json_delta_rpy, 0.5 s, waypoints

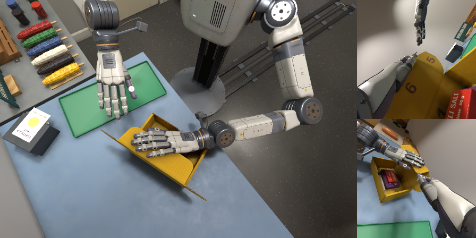R 563 -76 994, 14 11 -98, 76 62 18, 29, tips 55 104 74, 27 141 100, 4 154 102, -18 145 97, -39 121 88. L 669 114 945, 78 -37 -51, -21 61 -76, 30, tips 56 -104 75, 26 -144 96, 4 -153 102, -17 -145 97, -40 -123 85. Base. Camera 736 211 1537, -33 -15 -93, -53 85 5

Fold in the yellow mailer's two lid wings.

{"right": {"position": {"x": 0.7, "y": 0.1, "z": -0.5}, "thumb": {"thumb_x": 0.3, "thumb_y": 0.1, "thumb_z": 0.0}, "index": {"index_x": -0.1, "index_y": 2.3, "index_z": -3.5}, "middle": {"middle_x": 0.0, "middle_y": 0.1, "middle_z": -0.1}, "ring": {"ring_x": -0.1, "ring_y": -0.6, "ring_z": 0.3}, "little": {"little_x": -0.3, "little_y": 0.5, "little_z": -1.4}}, "left": {"position": {"x": -11.0, "y": -0.1, "z": 8.6}, "rotation": {"roll": -0.1, "pitch": 7.9, "yaw": -0.1}, "grip": 0.30, "thumb": {"thumb_x": -0.2, "thumb_y": -0.1, "thumb_z": 0.0}, "index": {"index_x": 0.8, "index_y": 1.8, "index_z": 2.6}, "middle": {"middle_x": 0.1, "middle_y": 0.6, "middle_z": 0.6}, "ring": {"ring_x": 0.2, "ring_y": -0.3, "ring_z": 0.4}, "little": {"little_x": -0.1, "little_y": 0.0, "little_z": 0.0}}}
